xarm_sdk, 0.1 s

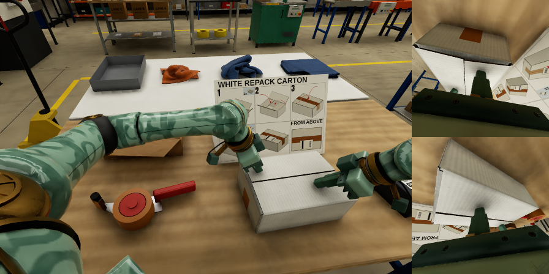R 583 11 124, 0 56 -83, -100 0 0, 0. L 526 167 126, 35 -35 -87, 71 71 0, 0. Base. Head 38 41. Camera 136 52 572, 59 46 -66, 61 -79 0
right.set_servo_cartesian([582.6, 10.6, 123.6, 180.0, 34.2, -89.9])
right.set_gripper_position(0)
left.set_servo_cartesian([525.7, 167.0, 125.5, -180.0, 29.4, 135.1])
left.set_gripper_position(0)
base.move(0.0, 0.0, 0.0)
head.move(37.9, 41.0)

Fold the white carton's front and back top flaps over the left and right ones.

right.set_servo_cartesian([581.7, 2.5, 162.5, 180.1, 34.2, -89.9])
right.set_gripper_position(2)
left.set_servo_cartesian([529.1, 178.2, 170.5, -180.0, 29.3, 135.1])
